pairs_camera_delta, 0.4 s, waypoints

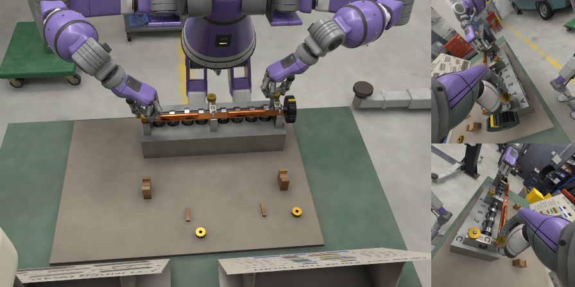R -192 -79 1179, -2 65 76, 99 11 -7, 18, tips 14 30 124, 24 63 126, 6 64 125, -10 42 56. L 176 -148 1247, -1 65 76, 98 -13 13, 20, tips 15 -30 124, 24 -65 125, 6 -64 126, -10 -41 66. Base. Camera 1001, 1 -65 -76

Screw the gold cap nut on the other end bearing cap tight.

R: position x=+0 y=+0 z=+0 rotation rx=+0.0 ry=+6.9 rz=+7.8 grip=+5 thumb thumb_x=+1 thumb_y=-3 thumb_z=+0 index index_x=+0 index_y=+3 index_z=+0 middle middle_x=+0 middle_y=+3 middle_z=+0 ring ring_x=+0 ring_y=-1 ring_z=+0 | L: position x=+0 y=+0 z=+0 rotation rx=-0.5 ry=+31.5 rz=+36.8 grip=-17 thumb thumb_x=+0 thumb_y=-9 thumb_z=-3 index index_x=-1 index_y=+10 index_z=-2 middle middle_x=+0 middle_y=+6 middle_z=-3 ring ring_x=+0 ring_y=+0 ring_z=-4
